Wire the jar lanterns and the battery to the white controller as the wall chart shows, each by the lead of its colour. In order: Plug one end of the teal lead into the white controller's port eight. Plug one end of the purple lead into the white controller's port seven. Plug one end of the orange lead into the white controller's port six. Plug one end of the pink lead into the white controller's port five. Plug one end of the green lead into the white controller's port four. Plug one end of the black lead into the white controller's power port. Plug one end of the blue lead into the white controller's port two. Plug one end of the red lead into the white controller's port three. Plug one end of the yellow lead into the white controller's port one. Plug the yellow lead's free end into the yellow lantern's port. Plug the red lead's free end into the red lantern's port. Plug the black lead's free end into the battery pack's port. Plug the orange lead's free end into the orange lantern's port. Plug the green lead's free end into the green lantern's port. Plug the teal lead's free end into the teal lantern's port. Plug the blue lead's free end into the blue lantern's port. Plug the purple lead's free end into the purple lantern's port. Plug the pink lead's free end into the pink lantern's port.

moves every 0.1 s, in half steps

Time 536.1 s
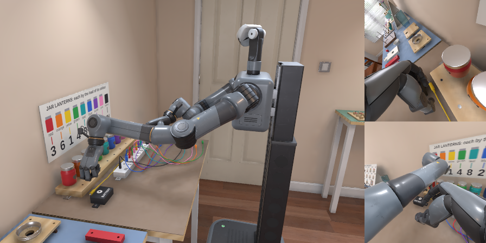C518 R468607500493570429400493502013t524525624i525566625m506544575r487540566e528602614 L409640480504597522518478596022t518489620i524448611m506453588r488467567e502590479

Lt500505502i500502502m500494508
Lt500504502i500499503m500496507
Lt500503502i500498503m500498506
Lt499503501i500498503m500499505
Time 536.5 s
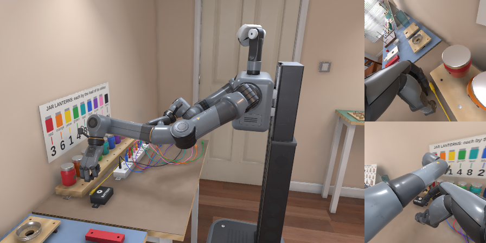C518 R468607500493570429400493502013t524525624i525566625m506544575r487540566e528602614 L409640480504597522518478596029t518494622i524448614m506448597r488467567e502590479

Lt499503501i500497503m500499505
Lt499503501i500497503m500499505
Lt499503501i499506500m500507500
Li500497503m500499504
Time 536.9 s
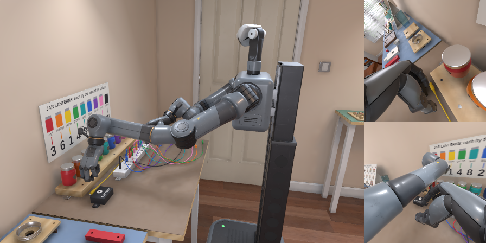C518 R468607500493570429400493502013t524525624i525566625m506544575r487540566e528602614 L409640480504597522518478596031t517497624i524448617m506451602r488467567e502590479

Lt500501500i500496503m500498505
Li500492504m500494506
Li500495503m500497505
Li500496503m500498505
